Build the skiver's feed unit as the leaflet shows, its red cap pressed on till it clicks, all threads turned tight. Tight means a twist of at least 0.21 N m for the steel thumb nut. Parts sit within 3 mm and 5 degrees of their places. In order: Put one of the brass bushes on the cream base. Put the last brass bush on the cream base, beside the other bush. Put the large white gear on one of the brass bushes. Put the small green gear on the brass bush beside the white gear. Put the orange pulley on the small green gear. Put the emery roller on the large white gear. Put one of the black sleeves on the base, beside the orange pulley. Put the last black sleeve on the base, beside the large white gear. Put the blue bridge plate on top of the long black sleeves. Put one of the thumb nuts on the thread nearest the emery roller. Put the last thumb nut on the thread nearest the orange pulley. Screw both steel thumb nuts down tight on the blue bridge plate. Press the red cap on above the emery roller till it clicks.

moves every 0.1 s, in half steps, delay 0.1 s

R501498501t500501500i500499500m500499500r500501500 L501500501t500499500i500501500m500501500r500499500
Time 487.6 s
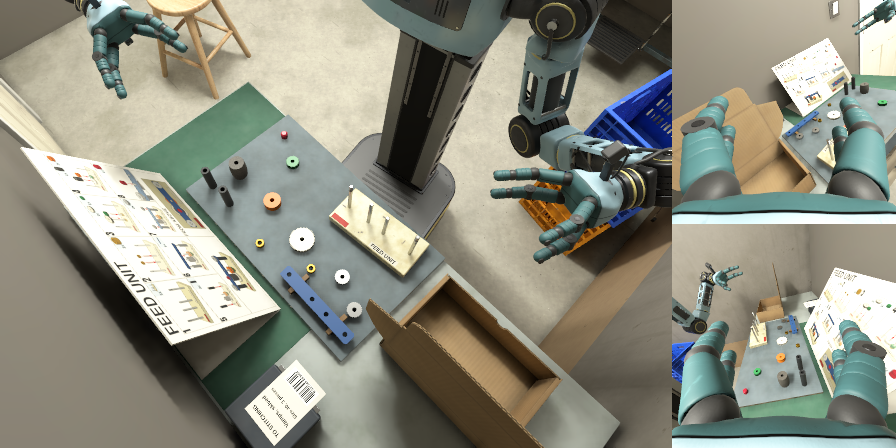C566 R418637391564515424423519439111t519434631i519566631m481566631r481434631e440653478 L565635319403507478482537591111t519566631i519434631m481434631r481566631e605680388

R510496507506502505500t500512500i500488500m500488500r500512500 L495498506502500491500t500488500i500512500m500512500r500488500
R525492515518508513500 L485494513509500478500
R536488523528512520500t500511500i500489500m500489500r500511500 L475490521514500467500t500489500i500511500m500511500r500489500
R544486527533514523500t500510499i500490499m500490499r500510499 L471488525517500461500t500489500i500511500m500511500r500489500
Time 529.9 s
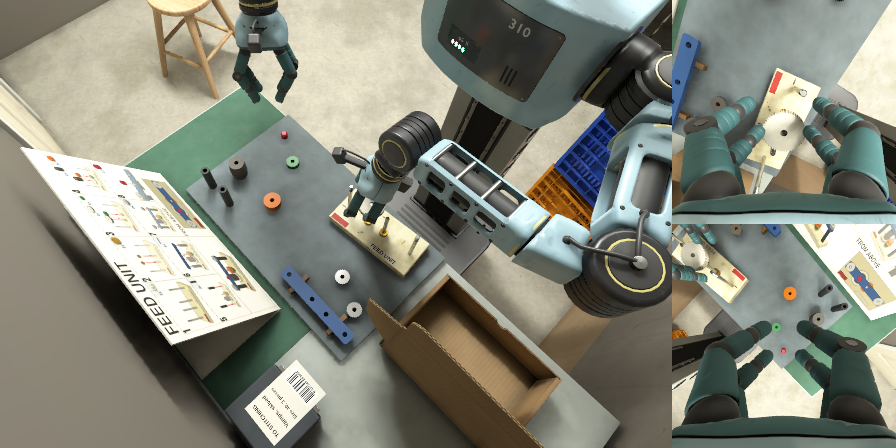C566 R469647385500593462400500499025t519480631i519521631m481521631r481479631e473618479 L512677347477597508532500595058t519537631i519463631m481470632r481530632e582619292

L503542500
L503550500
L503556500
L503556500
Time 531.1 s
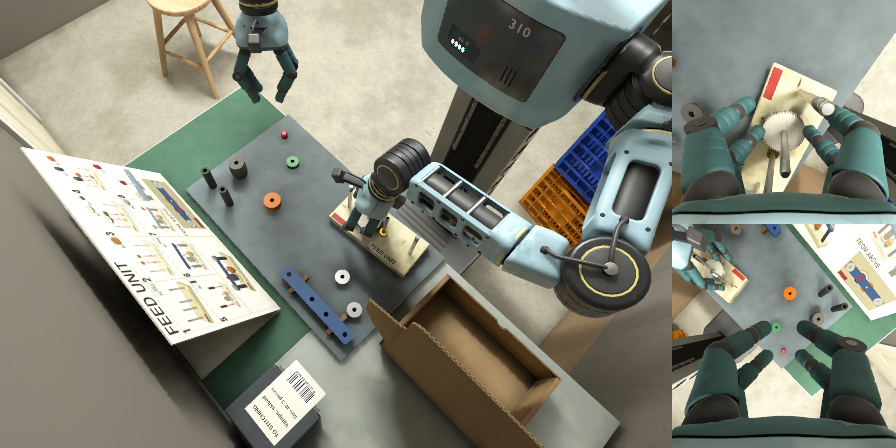C566 R469647385500593462400500499025t519480631i519521631m481521631r481479631e473618479 L512693347477597508532500595058t519537631i519463631m481470632r481530632e582627293

Lm500485499r500515499
Lm500480498r500521498
Lm500489499r500511499
Lm500501500r500499500
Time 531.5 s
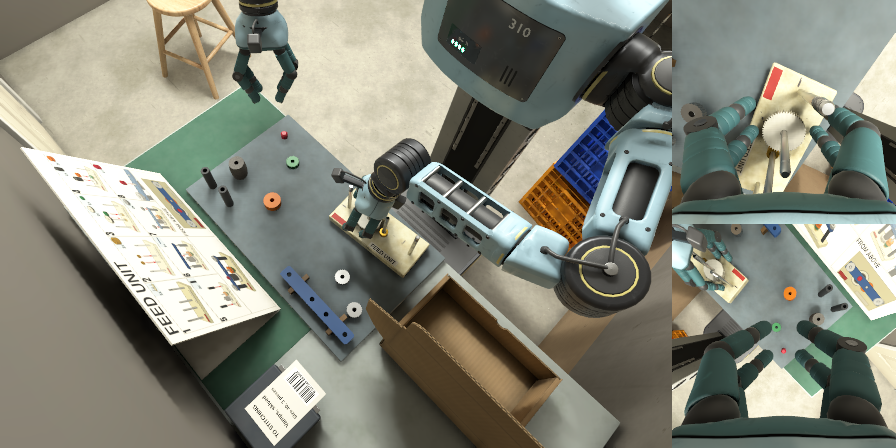C566 R469647385500593462400500499025t519480631i519521631m481521631r481479631e473618479 L512693347477597508532500595058t519537631i519463631m481456631r481545631e582627293

Lm500507500r500492500
hold
Lm500504500r500495500
hold
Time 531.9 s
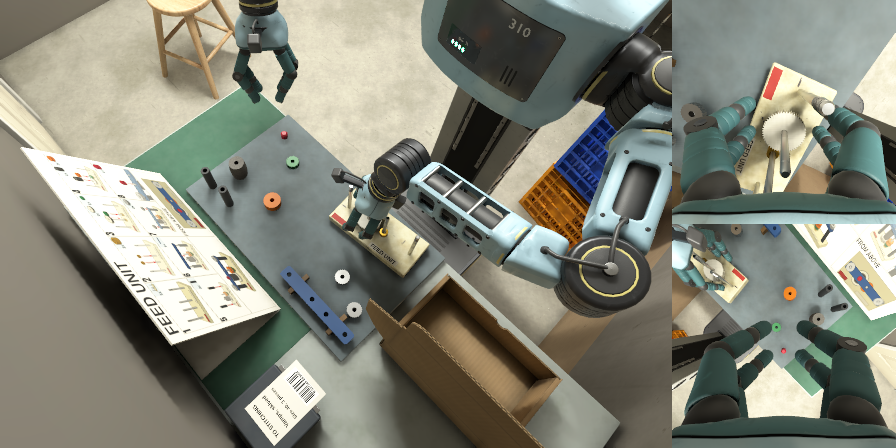C566 R469647385500593462400500499025t519480631i519521631m481521631r481479631e473618479 L512693347477597508532500595058t519537631i519463631m481459631r481541631e582627293

hold
R511512491506514500500t500495500i500505500m500505500r500495500 L506466497m500502500r500498500
R516528482511530500500 L508434494
R523542475515542498500 L519400479m500501500r500499500
R524550474515544498500 L534390463
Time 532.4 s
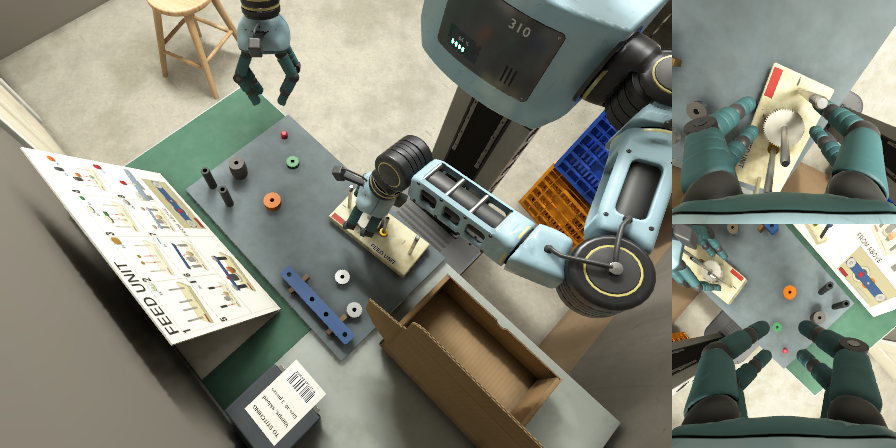C566 R470649384499594465400500505031t519476631i519524631m481524631r481476631e471620477 L512689346477597508532500595058t519537631i519463631m481462631r481538631e583625292

R522556476515540498500 L551394441499498499500
R520560481513532498500 L566406425499496499500
R515564487508522500500 L577422411499494499500
R511566491 L583434405500492500500
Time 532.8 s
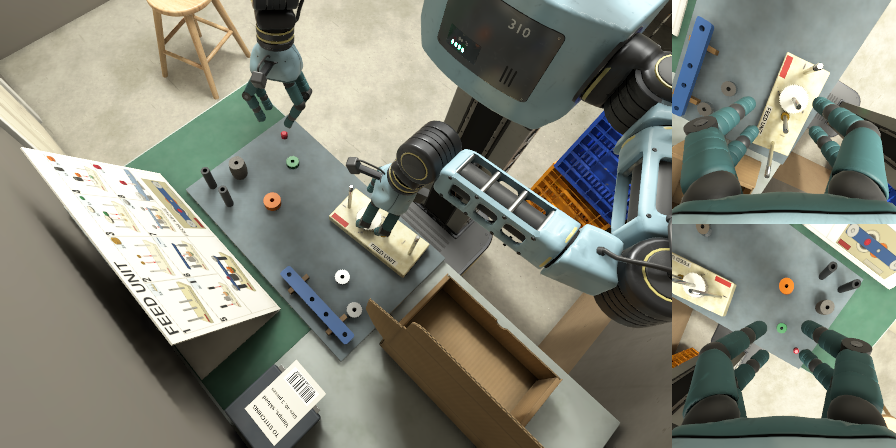C566 R473658381493596474404500528035t519475631i519526631m481526631r481474631e468626468 L519672338477597508531500595058t519537631i519463631m481462631r481538631e593617288

R507568495 L587440400
R503570500 L587442400500494500500
R503570503 L585442399499494499500e625478512
R501570501 L585444399500492497500
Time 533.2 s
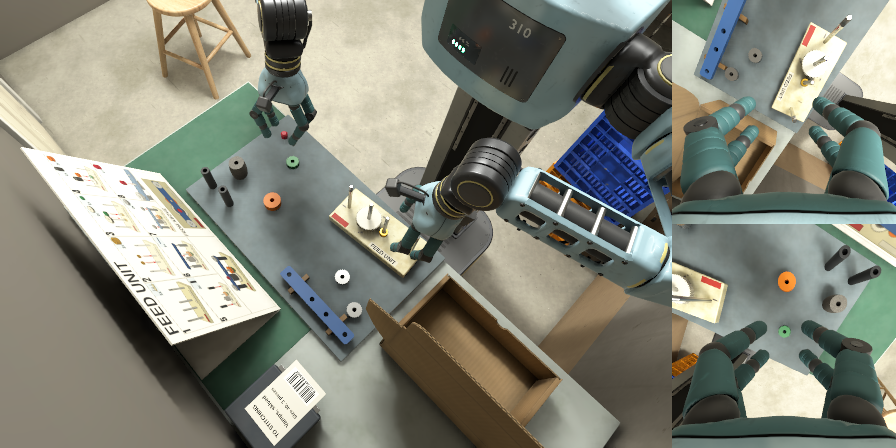C566 R474669379492597476405500533035t519475631i519526631m481526631r481474631e468630467 L532662323475597507528500596058t519537631i519463631m481462631r481538631e615613286

R501568501 L585444399
R501568501 L585444399500494497500
R501568501 L585444399499494499500
R501570501 L582446402499494499500
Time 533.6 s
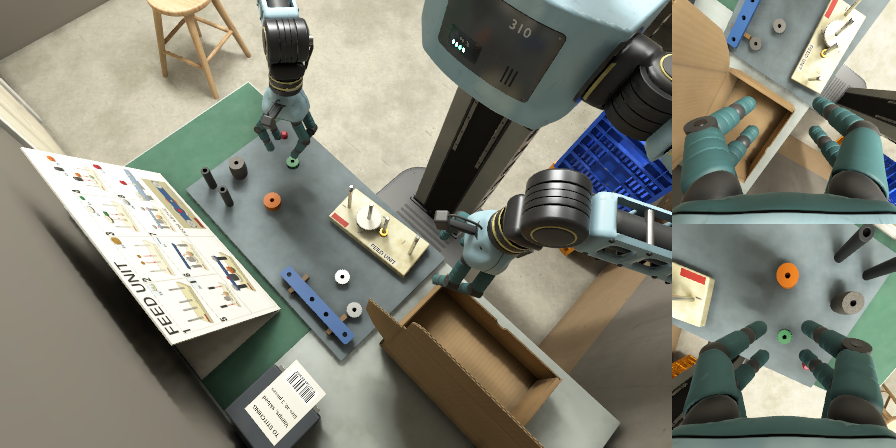C566 R474682379492597476405500532035t519475631i519526631m481526631r481474631e470633468 L548651304476597506524500597058t519537631i519463631m481462631r481538631e638611292

R500570503 L572466416499494499500
R502566504 L557486435
R500546503 L537502460
R501524501
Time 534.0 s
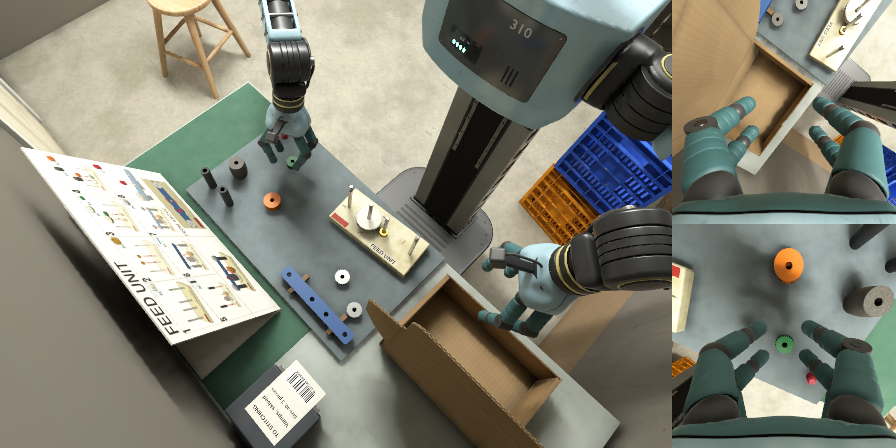C566 R474693379492597476405500533035t519475631i519526631m481526631r481474631e471637469 L559646291476597505521500598058t519537631i519463631m481462631r481538631e647612296

hold
hold
L501498501500498500500
hold
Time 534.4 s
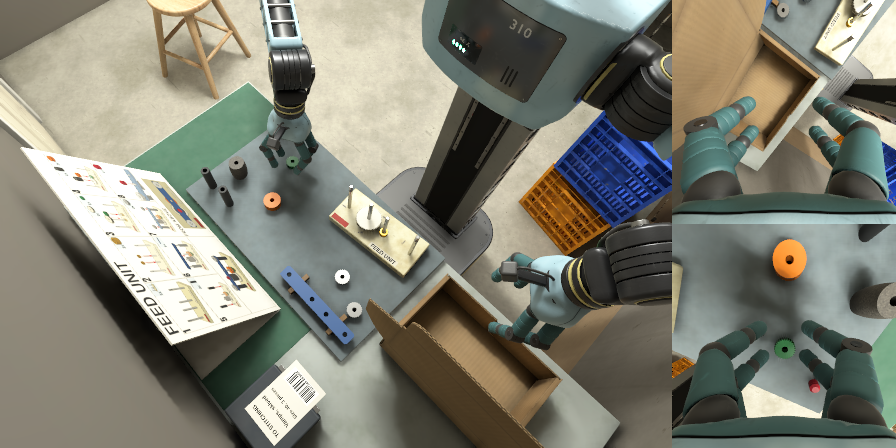C566 R474695379492597476405500532035t519475631i519526631m481526631r481474631e471637468 L560647289476597505521500598058t519537631i519463631m481462631r481538631e647612297

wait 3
L500500503
R497498503 L499500504
hold
hold
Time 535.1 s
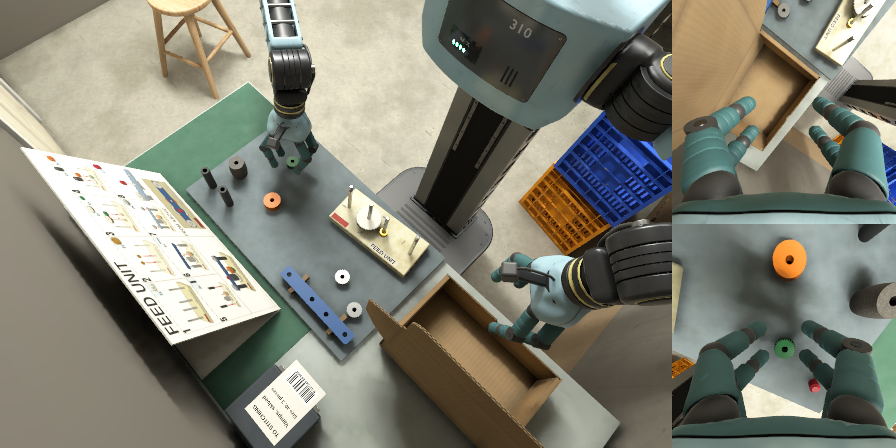C566 R474695379492597476405500532035t519475631i519526631m481526631r481474631e471637469 L560647289476597505520500598058t519537631i519463631m481462631r481538631e647612297

hold
R501500501
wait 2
R501510501
R501520501
R501528501
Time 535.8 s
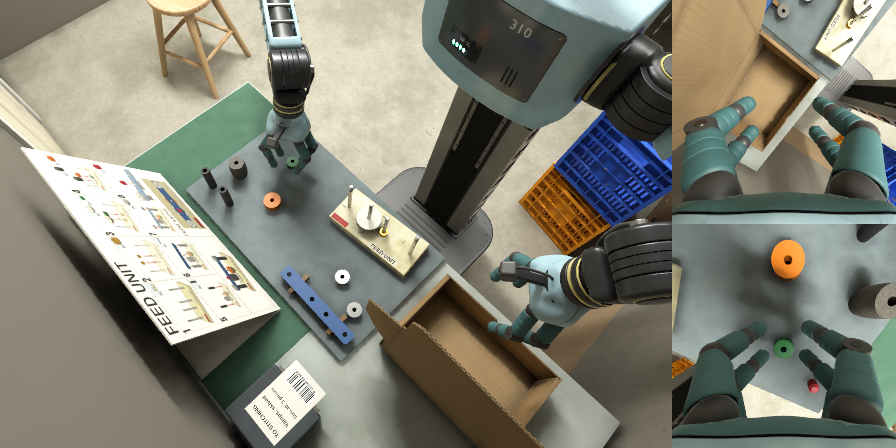C566 R474696379492597476405500532035t519475631i519526631m481526631r481474631e471637469 L560647289476597505520500598058t519537631i519463631m481462631r481538631e647612297

R503530500
R503522500
hold
hold
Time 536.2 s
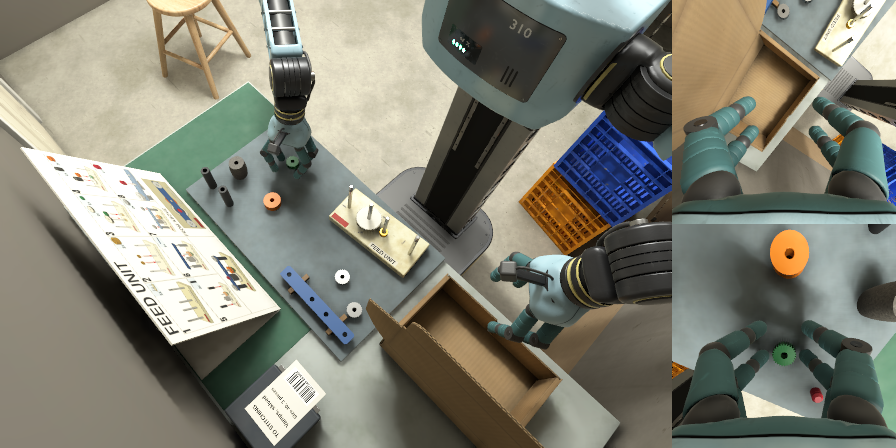C566 R474700379492597476405500532035t519475631i519526631m481526631r481474631e471639468 L560647289476597505520500598058t519537631i519463631m481462631r481538631e647612297

hold
hold
Rm500491500r500509500
hold
hold
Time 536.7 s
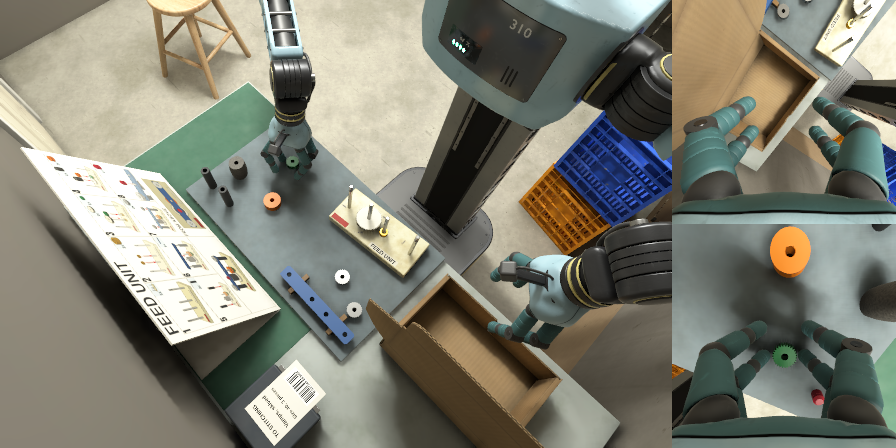C566 R474701379492597476405500532035t519475631i519526631m481520631r481480631e472639468 L560647289476597505520500598058t519537631i519463631m481462631r481538631e647612297

hold
Rm500493499r500507500
Rm500490498r500510499
Rm500488497r500512498
Rm500486496r500514496
Rm500484494r500515494
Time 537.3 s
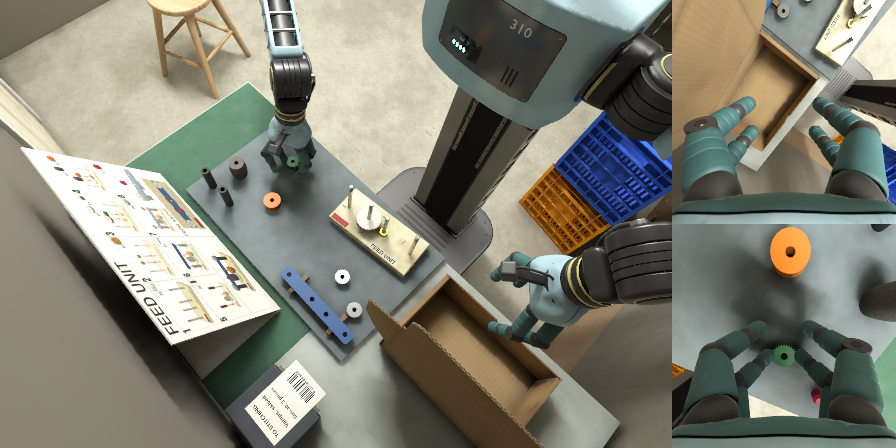C566 R474701379492597476405500532035t519475631i519526631m481519632r481481633e472639468 L560647289476597505520500598058t519537631i519463631m481462631r481538631e647612297

Rm500483493
hold
hold
R500468503
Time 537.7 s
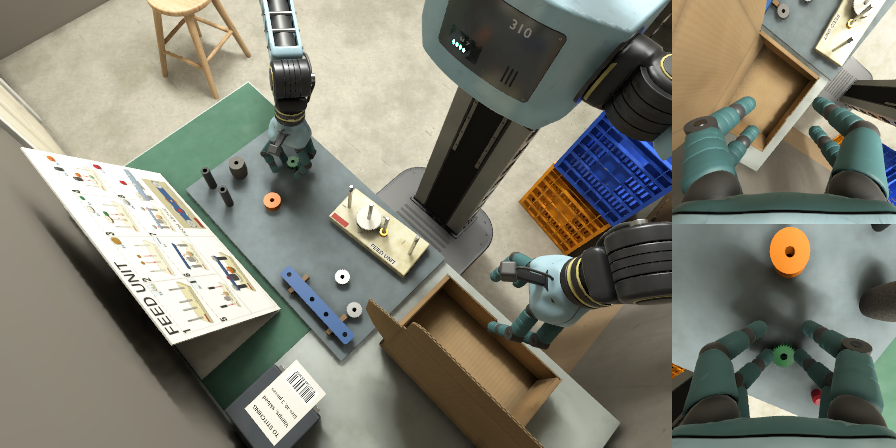C566 R474701379492597476405500532035t519475631i519526631m481518632r481481632e472639468 L560647289476597505520500598058t519537631i519463631m481462631r481538631e647612297

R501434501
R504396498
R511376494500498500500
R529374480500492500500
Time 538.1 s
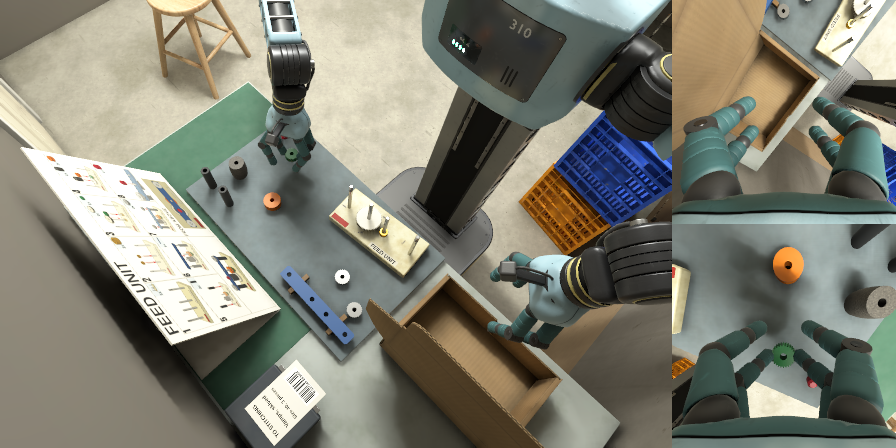C566 R474690379491597476405500533035t519475631i519526631m481518631r481480632e471636468 L560647289476597505520500598058t519537631i519463631m481462631r481538631e647612297

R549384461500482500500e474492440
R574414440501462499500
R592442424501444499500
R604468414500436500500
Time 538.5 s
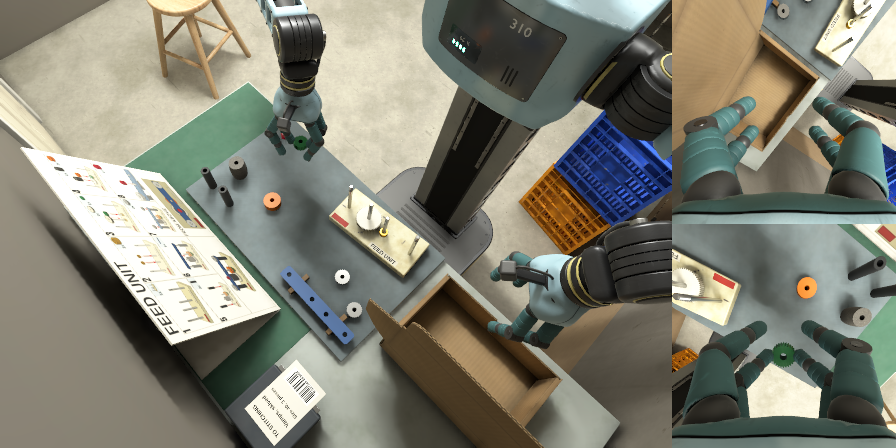C566 R482672372494597475402500520035t519475631i519526631m481518631r481480632e467634461 L560647289476597505520500598058t519537631i519463631m481462631r481538631e647612297

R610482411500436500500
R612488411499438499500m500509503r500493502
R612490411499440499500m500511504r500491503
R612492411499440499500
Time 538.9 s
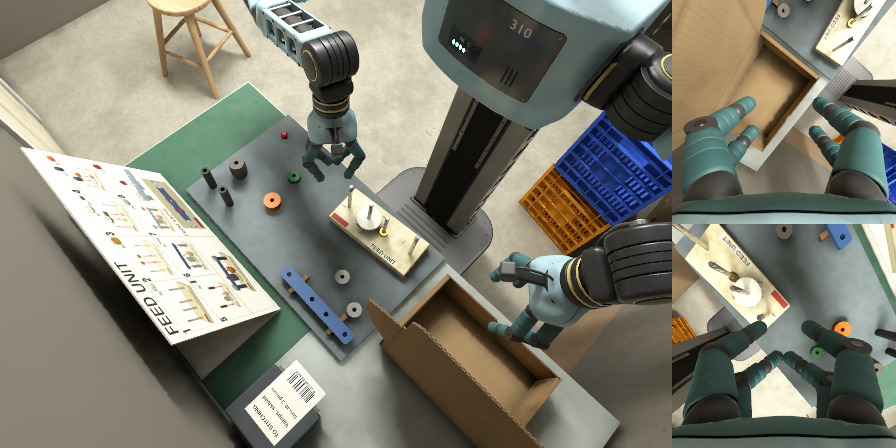C566 R502669356505597476402500480035t519475631i519526631m481511629r481488630e466639434 L560647289476597505520500598058t519537631i519463631m481462631r481538631e647612297

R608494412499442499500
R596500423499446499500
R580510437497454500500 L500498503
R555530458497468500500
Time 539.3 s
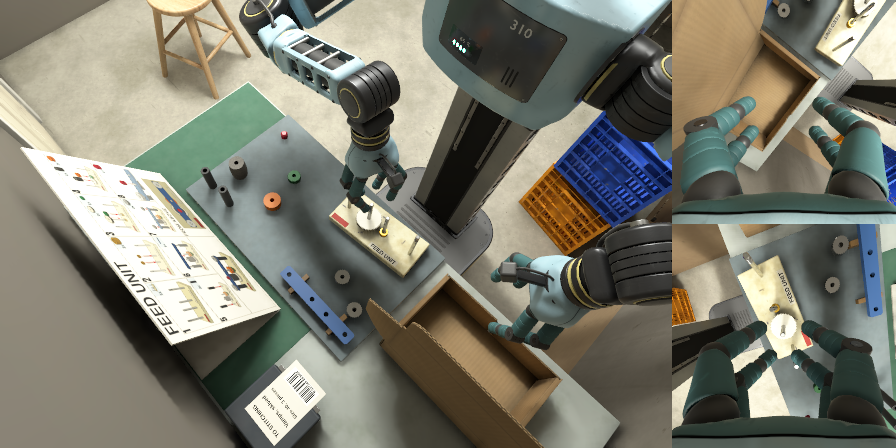C566 R518669344511597479411500454035t519475631i519526631m481516631r481484631e470639418 L560647289476597505520500598058t519537631i519463631m481462631r481538631e647612297

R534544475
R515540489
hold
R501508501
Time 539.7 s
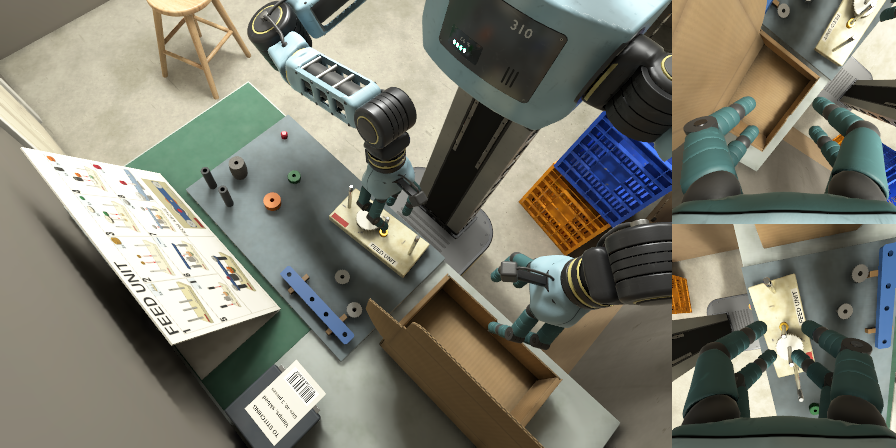C566 R524675339514597479417500444035t519475631i519526631m481516631r481484631e474641411 L560647289476597505520500598058t519537631i519463631m481462631r481538631e647611296

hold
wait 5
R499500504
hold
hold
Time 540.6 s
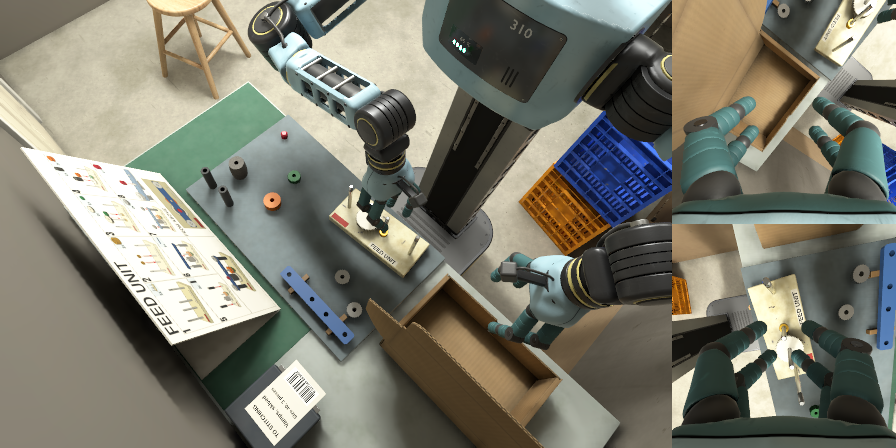C566 R524675339514597479417500445035t519475631i519526631m481516631r481484631e474641411 L560647289476597505520500598058t519537631i519463631m481462631r481538631e647611297

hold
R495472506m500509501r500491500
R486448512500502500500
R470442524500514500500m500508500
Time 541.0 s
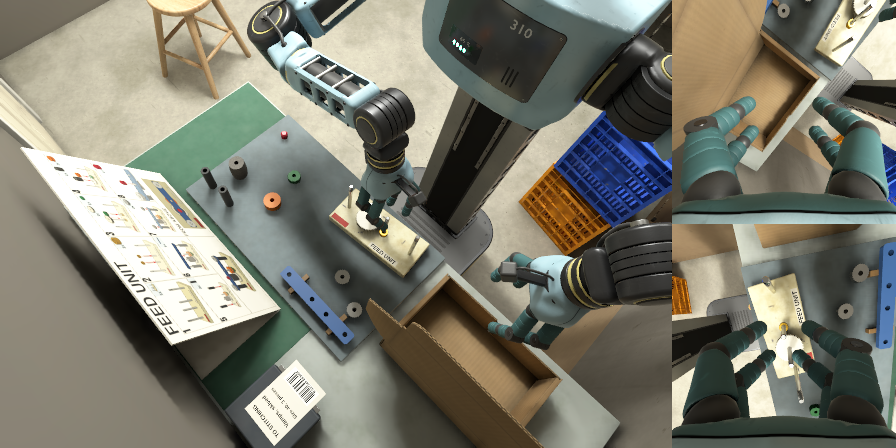C566 R523672339514597479417500445035t519475631i519526631m481521631r481478631e473640412 L560647289476597505520500598058t519537631i519463631m481462631r481538631e647611297

R452460537500528500500
R431486551500544500500e473504568
R412508563500552500500
R399520571500558500500
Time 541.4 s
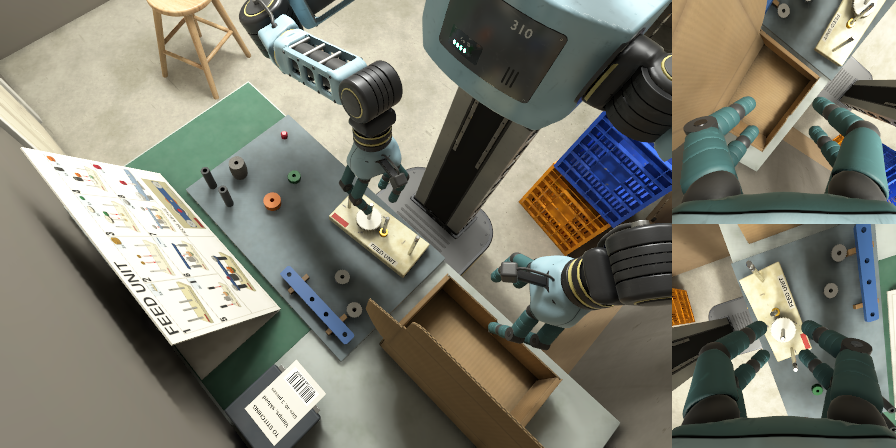C566 R515667345510597477409500459035t519475631i519526631m481525631r481475631e470638417 L560647289476597505520500598058t519537631i519463631m481462631r481538631e647612297

R393526575500560500500
R391528579500562500500
R391528579500564500500
R397532573500570500500
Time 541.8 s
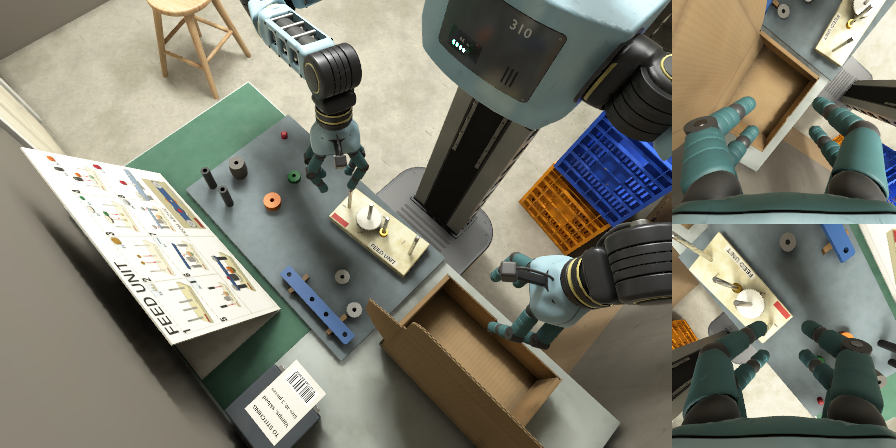C566 R495672358501596474400500496035t519475631i519526631m481525631r481475631e466639441 L560647289476597505520500598058t519537631i519463631m481462631r481538631e647612297

R405540567500574500500
R422548556501558501500
R438556544501536501500
R456566533
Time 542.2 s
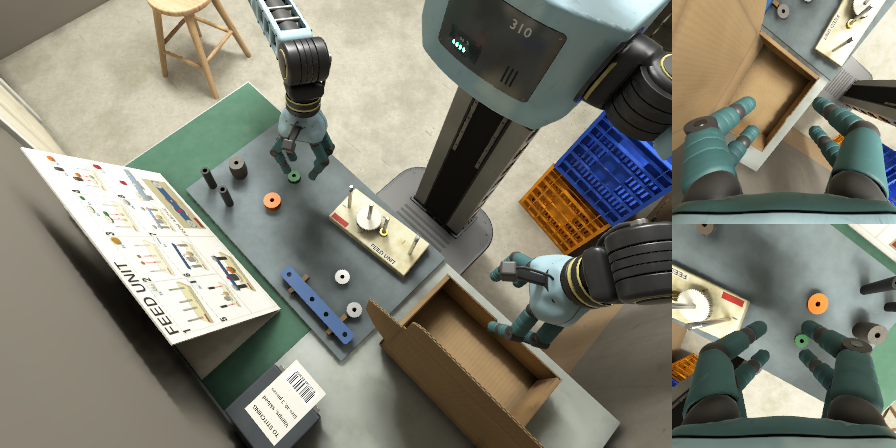C566 R482678366493596475404501529035t519475631i519526631m481525631r481475631e466638452 L560647289476597505520500598058t519537631i519463631m481462631r481538631e647612297

R470574524
R482576516
R491572510
R496552504
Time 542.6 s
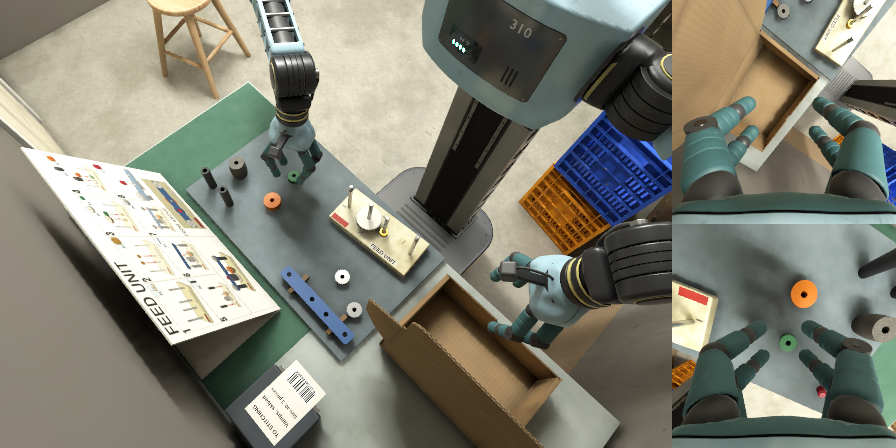C566 R476690370492597476405500532035t519475631i519526631m481525631r481475631e468639459 L560647289476597505520500598058t519537631i519463631m481462631r481538631e647612297

R499528504
hold
hold
hold
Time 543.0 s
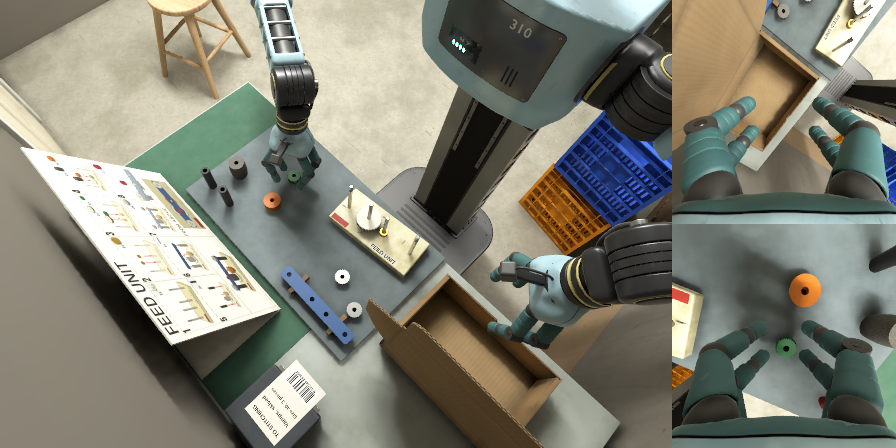C566 R476695370492597475405500532035t519475631i519526631m481525631r481475631e469641460 L560647289476597505520500598058t519537631i519463631m481462631r481538631e647612297

R499502499
R494508497
R494514497
R496520499
R500522500
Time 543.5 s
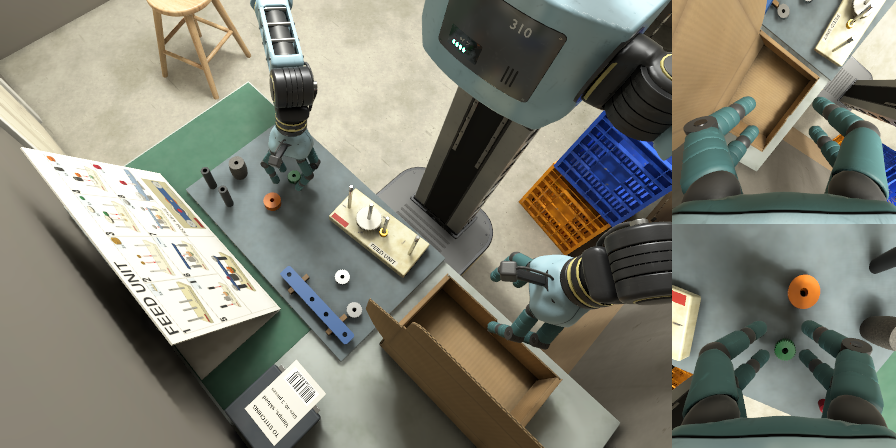C566 R475697370492597475405500532035t519475631i519526631m481525631r481475631e469641459 L560647289476597505520500598058t519537631i519463631m481462631r481538631e647612297

R501522501
R501516501
hold
hold
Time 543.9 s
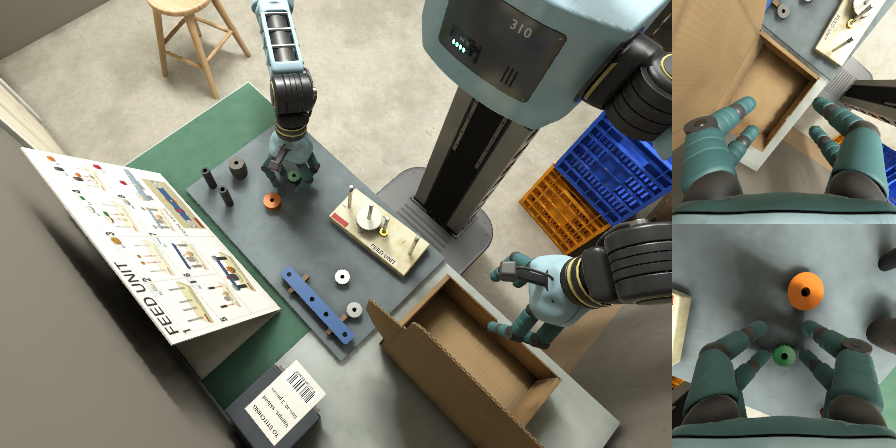C566 R475700370492597475405500532035t519475631i519526631m481525631r481475631e470642459 L560647289476597505520500598058t519537631i519463631m481462631r481538631e647612297

hold
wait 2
Rm500491500r500508500
hold
hold
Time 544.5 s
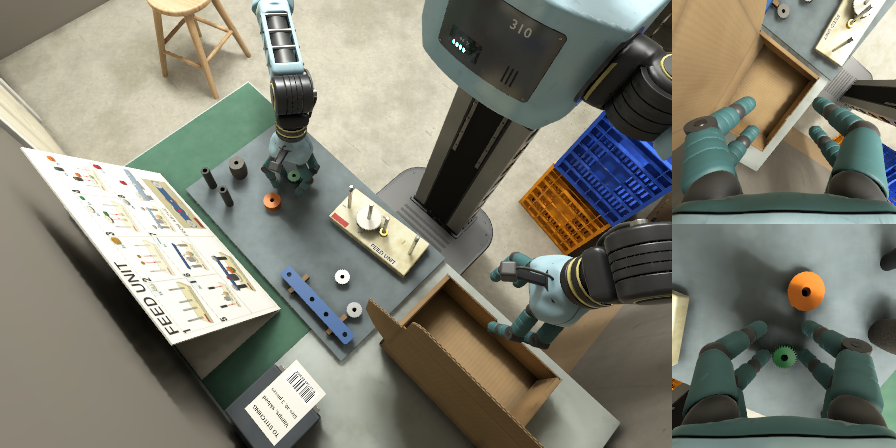C566 R475701370492597475405500532035t519475631i519526631m481520631r481479631e470643459 L560647289476597505520500598058t519537631i519463631m481462631r481538631e647612297

Rr500505500
Rm500493499r500508499
Rm500491499r500511498
Rm500488498r500513497
Rm500486496r500515495
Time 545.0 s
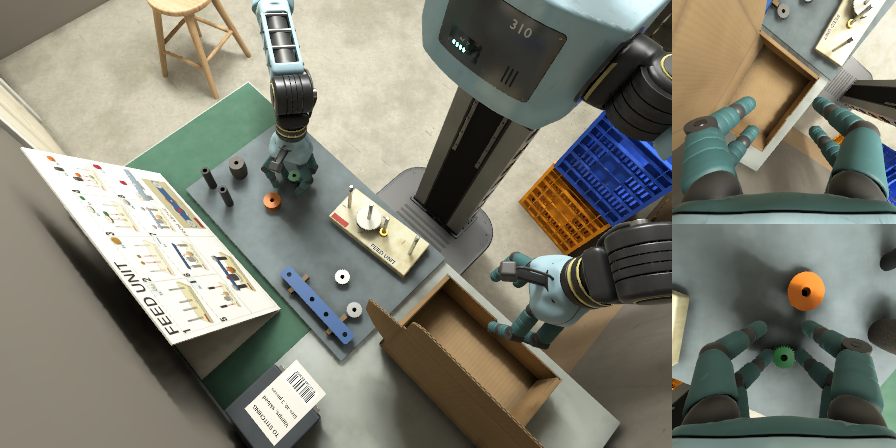C566 R475700370492597475405500532035t519475631i519526631m481519633r481482632e470643459 L560647289476597505520500598058t519537631i519463631m481462631r481538631e647612297

Rm500484495r500516494
Rm500483493r500517493
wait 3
R500470503
R501438501499500501500
R503400500
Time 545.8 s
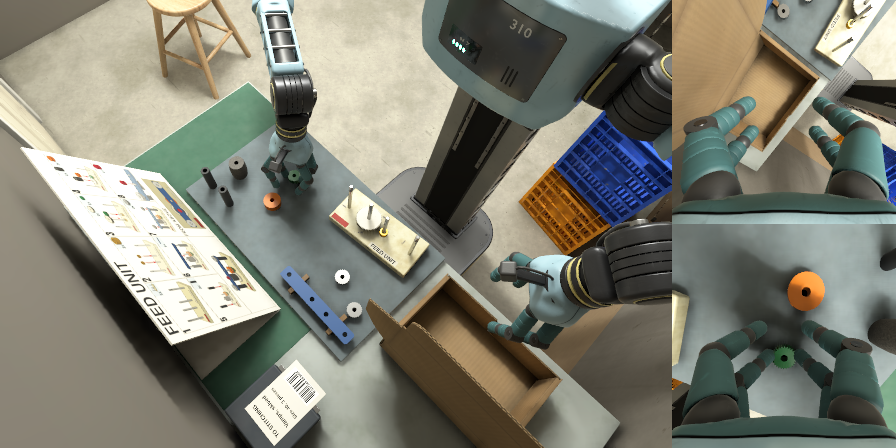C566 R475700370492597475405500532035t519475631i519526631m481519632r481482632e470642459 L560647289476597505520500598058t519537631i519463631m481462631r481538631e647612296

R508382497
R525376488500496500500
R546384474500488500500
R570408456500466500500
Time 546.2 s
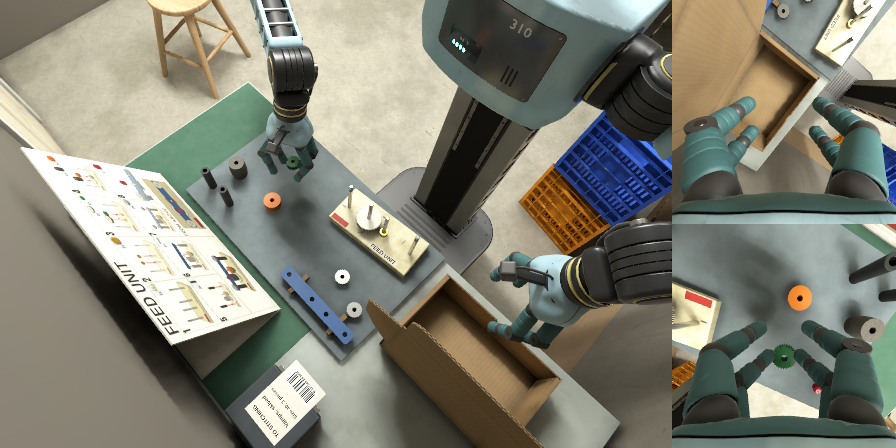C566 R476683369491596475405500532035t519475631i519526631m481519632r481482632e467638458 L560647289476597505520500598058t519537631i519463631m481462631r481538631e647612297

R588436443500446500500
R602462434501434499500
R609480429501432499500
R615488429500434500500
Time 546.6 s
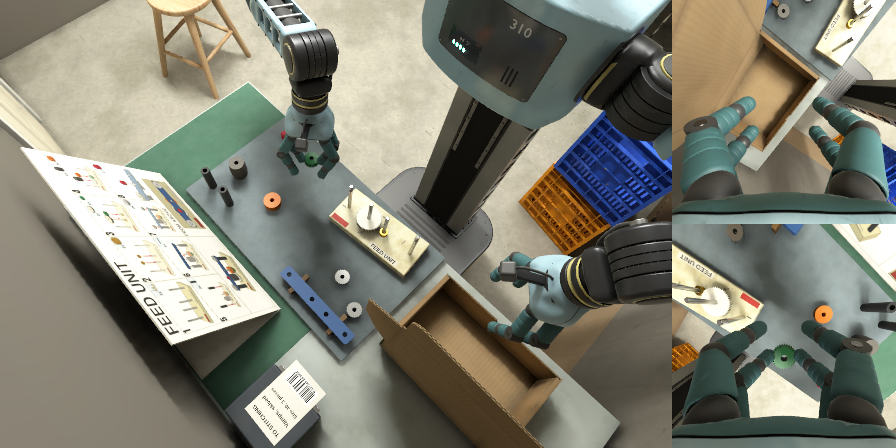C566 R489670360497596473400499509035t519475631i519526631m481519632r481482632e465638444 L560647289476597505520500598058t519537631i519463631m481462631r481538631e647612296

R615490426500436500500
R613492428499438499500
R609494432499440499500
R595500441499446499500
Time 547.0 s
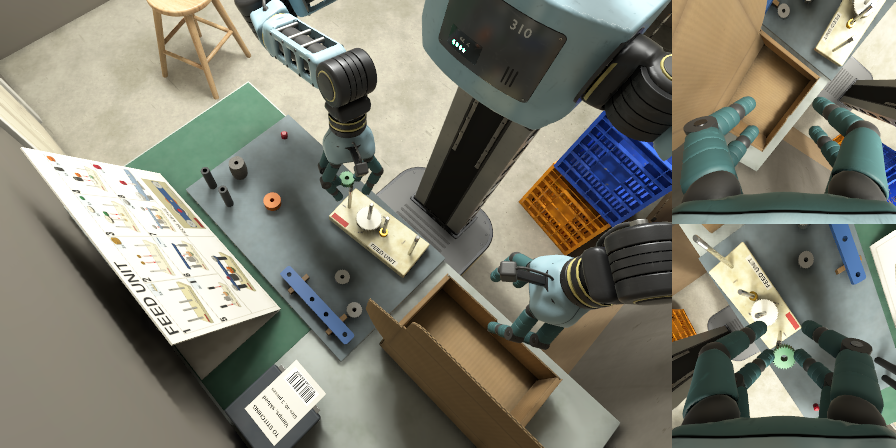C566 R508668348507597475404500472035t519475631i519526631m481519632r481482632e468639425 L560647289476597505520500598058t519537631i519463631m481462631r481538631e647612296

R577510452497454500500
R554530468499470499500
R532544483499484499500
R515538492
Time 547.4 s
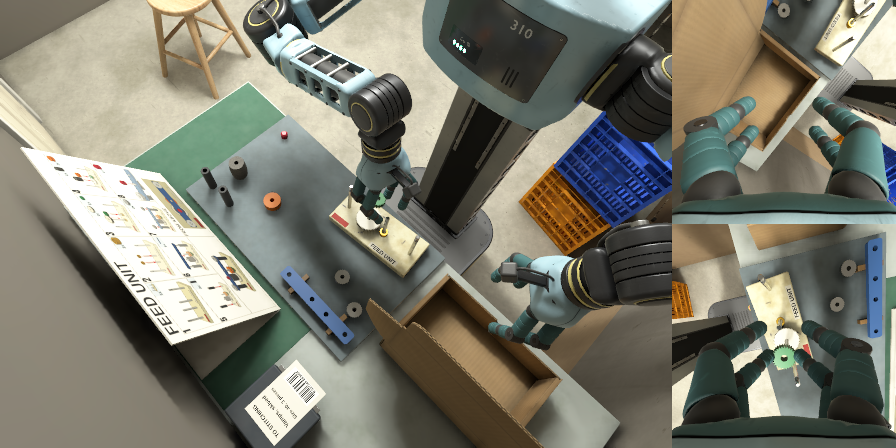C566 R522670339513597478415500447035t519475631i519526631m481519632r481482632e473639412 L560647289476597505520500598058t519537631i519463631m481462631r481538631e647612296

hold
R501508501
hold
hold
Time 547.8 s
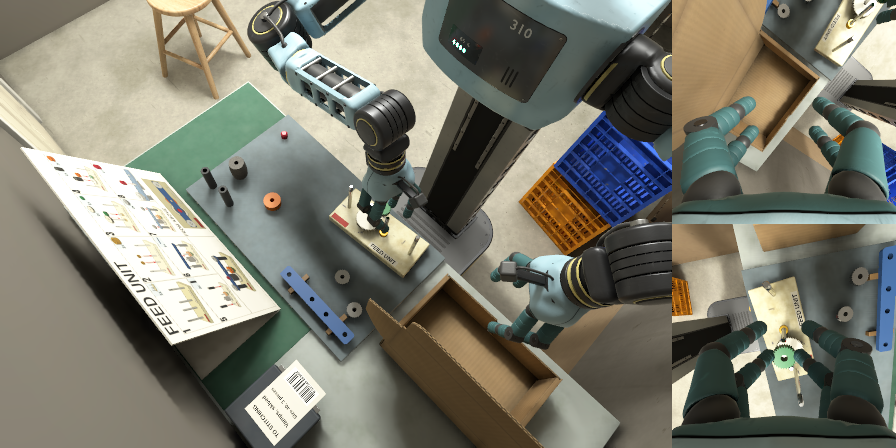C566 R524675338515597478417500445035t519475631i519526631m481519632r481482632e474641411 L560647289476597505520500598058t519537631i519463631m481462631r481538631e647612297

hold
hold
R505498494
R514498485
R516500482
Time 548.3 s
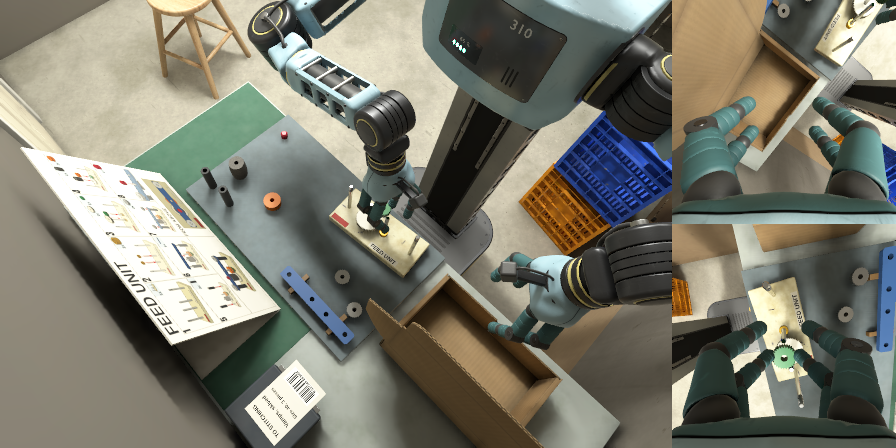C566 R524675338515596478417500445035t519475631i519526631m481519632r481482632e474641411 L560647289476597505520500598058t519537631i519463631m481462631r481538631e647612297

R514502485
R508504491
R504506496
R503508500
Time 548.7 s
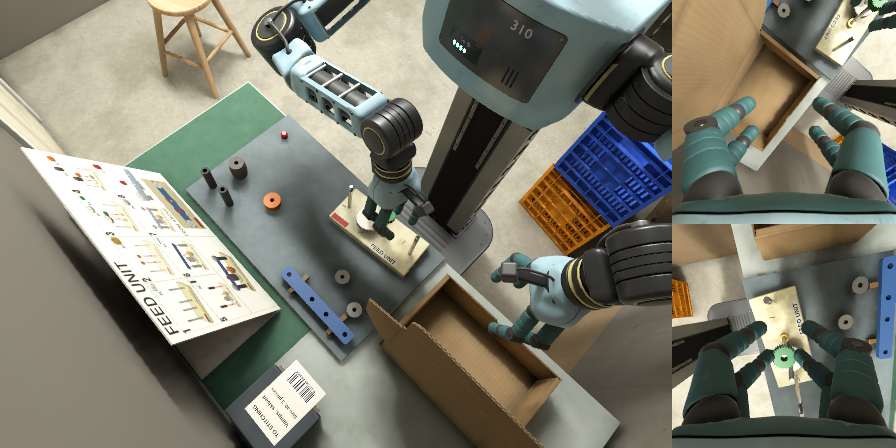C566 R526676335514597478417500445035t519475631i519526631m481519632r481482632e476641408 L560647289476597505520500598058t519537631i519463631m481462631r481538631e647612297

R501510501
R500512503e504512504
R500512503
hold
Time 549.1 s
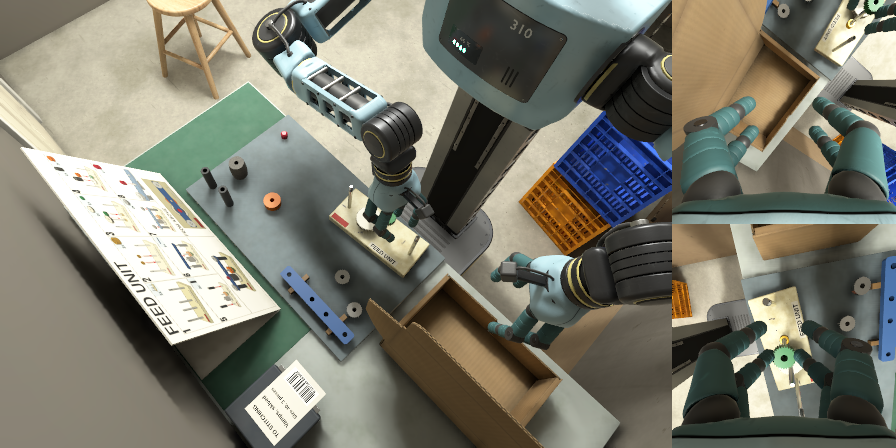C566 R526677334515597478417500445035t519475631i519526631m481519632r481482632e476642408 L560647289476597505520500598058t519537631i519463631m481462631r481538631e647611297

R500504503
hold
hold
hold
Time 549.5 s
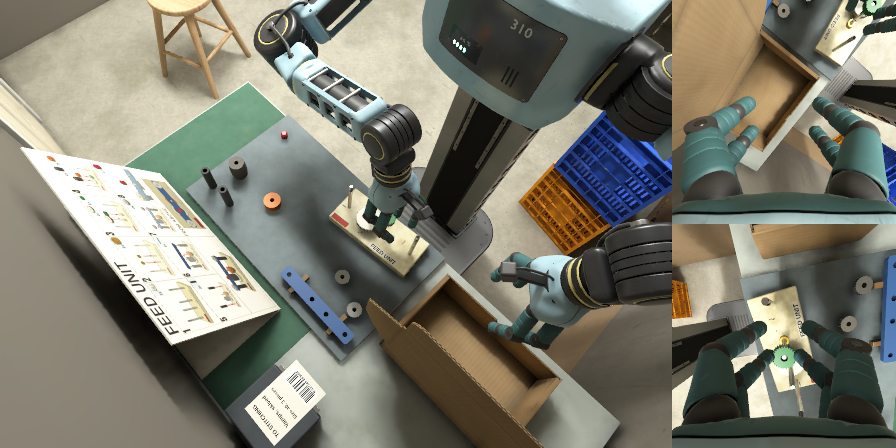C566 R527678334515596478417500445035t519475631i519526631m481519632r481482632e477643408 L560647289476597505520500598058t519537631i519463631m481462631r481538631e647611297

R500510503
R500524503
R500538503
R500546503
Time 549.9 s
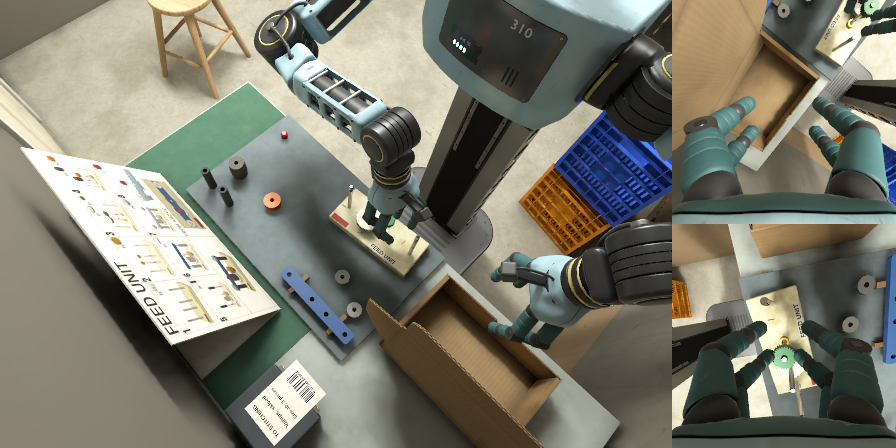C566 R526681334515596478417500445035t519475631i519526631m481519632r481482632e477643409 L560647289476597505520500598058t519537631i519463631m481462631r481538631e647611297

R500550503
R500550503
R500546503
R500538503
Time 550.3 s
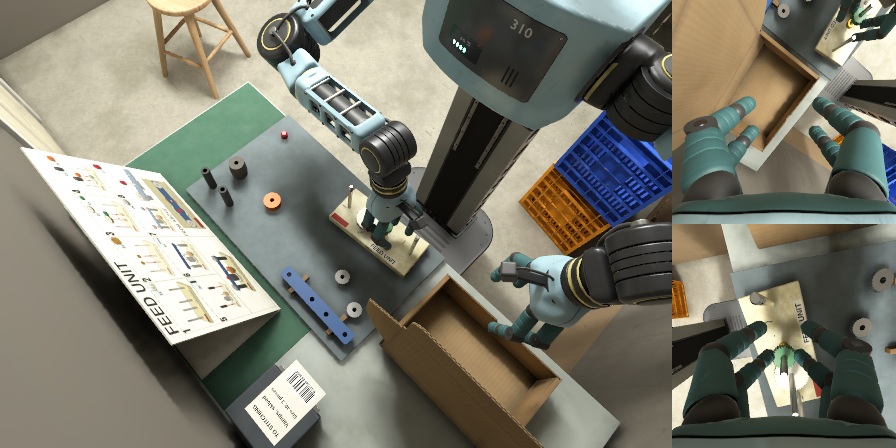C566 R527689334515597478417500445035t519475631i519526631m481519632r481482632e478646410 L560647289476597505520500598058t519537631i519463631m481462631r481538631e647611297

R500526503
hold
hold
hold
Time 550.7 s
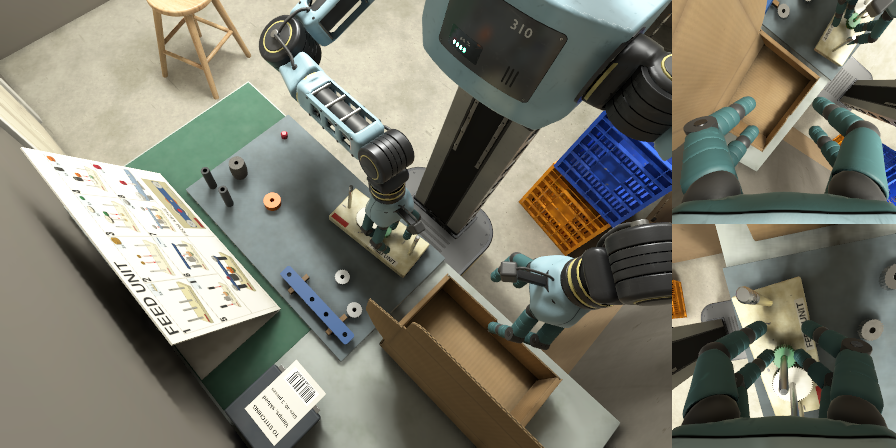C566 R526693334515597478417500445035t519475631i519526631m481519632r481482632e478648411 L560647289476597505520500598058t519537631i519463631m481462631r481538631e647611297

hold
Rm500512500r500488500
Rm500517499r500483499
hold
Rm500508499r500492499
Rm500498500r500502500
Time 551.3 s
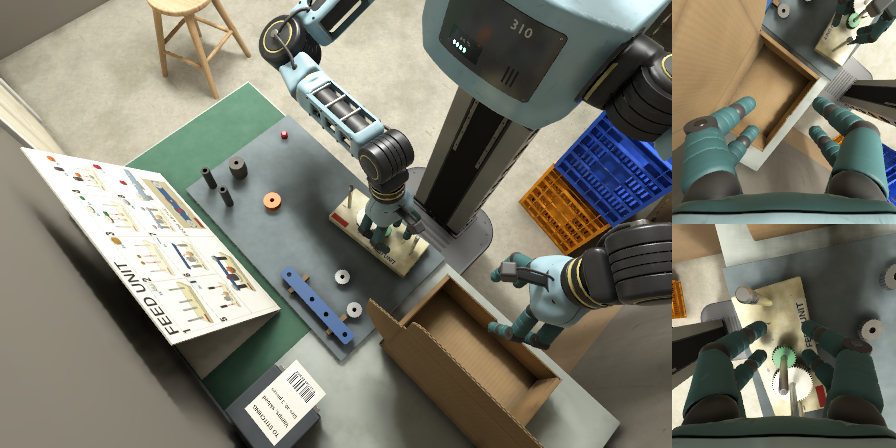C566 R526693334515597478417500445035t519475631i519526631m481531631r481469631e478648411 L560647289476597505520500598058t519537631i519463631m481462631r481538631e647611297

Rm500494500r500506500
Rm500494500
hold
Rr500502500
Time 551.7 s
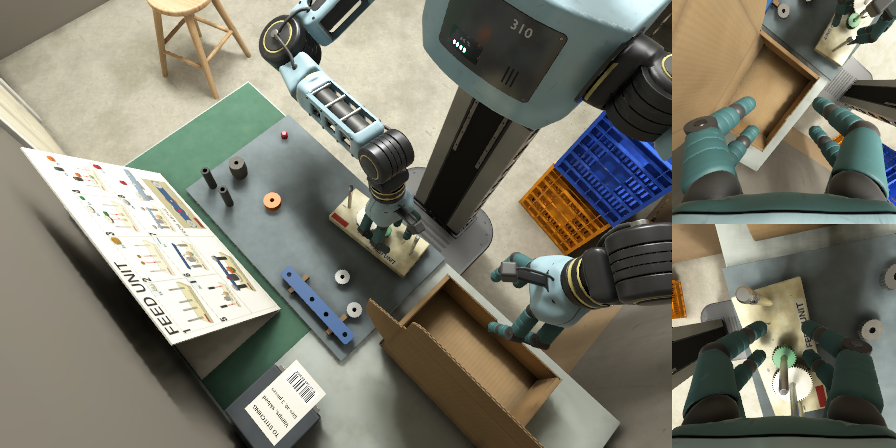C566 R526693334515596478417500445035t519475631i519526631m481529631r481471631e478648411 L560647289476597505520500598058t519537631i519463631m481462631r481538631e647611297

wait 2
R500468503t500495500i500504500m500503500r500497500
R500434503r500497500
R497396506
R490380507500502500500m500501500e487458482
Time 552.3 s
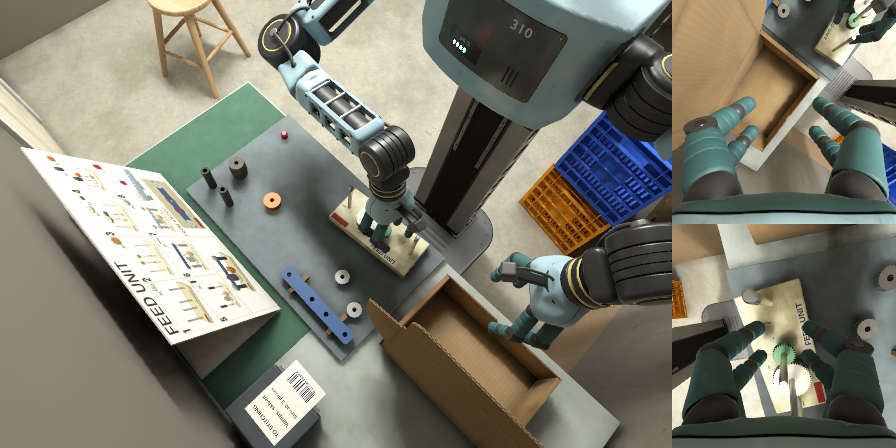C566 R526687334515596478417500445041t519471631i519529631m481529631r481471631e477645410 L560647289476597505520500598058t519537631i519463631m481462631r481538631e647611297

R468382514500508500500e480460498
R441402522499518499500
R409442533497534500500
R388480541496550499500
